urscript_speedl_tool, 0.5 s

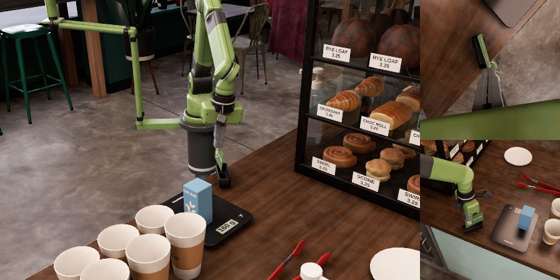R 14 601 1156, -11 99 1, -97 -10 -21, 0. Camera 1601, -1 44 90, 100 1 0

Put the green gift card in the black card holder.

speedl(in_tool([-0.015, -0.030, 0.010, 0.16, -0.16, 0.16]), a=5)
rq_move(254)
